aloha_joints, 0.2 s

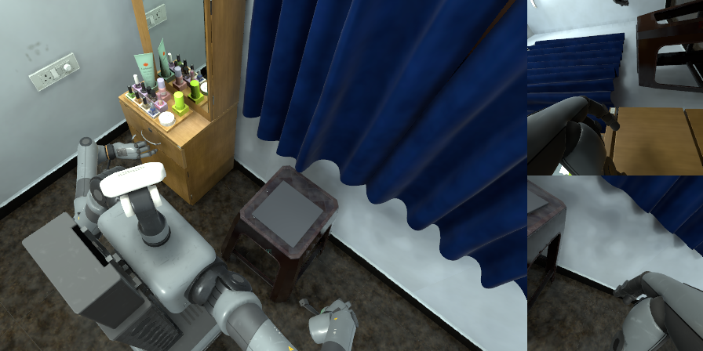R joints 38 127 -83 125 -139 12 -106, 339 -469 131, 0 0 -100, 97 -25 0, 96, tips 17 -13 122, 29 106 123, 6 107 125, -18 107 121. L joints -28 14 53 97 116 -83 -140, 320 520 98, 90 7 -42, -28 85 -44, 42, tips 13 -7 124, 27 -86 124, 6 -44 75, -13 -40 67. Torso joints 412. Base. Camera -47 -331 1365, 43 28 -86, 68 -72 11
[-0.480, 0.251, 0.922, 1.691, 2.023, -1.443, -2.437, 0.44, 0.013, -0.007, 0.124, 0.027, -0.086, 0.124, 0.006, -0.044, 0.075, -0.013, -0.040, 0.067, 0.660, 2.211, -1.455, 2.177, -2.424, 0.217, -1.844, 1.00, 0.017, -0.013, 0.122, 0.029, 0.106, 0.123, 0.006, 0.107, 0.125, -0.018, 0.107, 0.121, 0.412, 0.000, 0.000, 0.000]

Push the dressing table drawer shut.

[-0.549, 0.240, 0.943, 1.732, 2.076, -1.464, -2.435, 0.43, 0.014, -0.007, 0.124, 0.027, -0.086, 0.125, 0.006, -0.044, 0.075, -0.013, -0.040, 0.066, 0.657, 2.212, -1.453, 2.177, -2.420, 0.216, -1.847, 1.00, 0.017, -0.013, 0.122, 0.029, 0.106, 0.124, 0.006, 0.107, 0.125, -0.018, 0.107, 0.121, 0.412, 0.000, 0.000, 0.001]
